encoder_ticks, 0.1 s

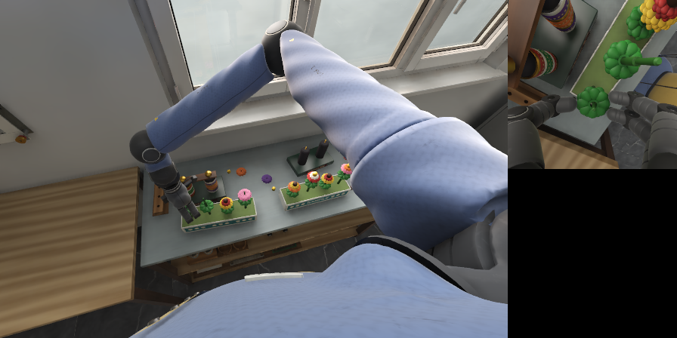R joints 85 4 -113 108 -69 -12 -12, 531 148 876, 0 0 -100, -91 -42 0, 47, tips 0 -35 158, 15 34 160, -15 34 160. Torso joints 848. Base. Head -15 55. Camera 127 -21 1652, 55 -15 -82, -26 -97 0
3020,2088,757,3279,1268,1913,1917,47,0,-35,158,15,34,160,-15,34,160,848,0,0,2048,1877,2674

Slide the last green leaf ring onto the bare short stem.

3016,2089,754,3276,1271,1908,1914,44,0,-33,157,15,33,160,-15,33,160,848,0,0,2048,1878,2673
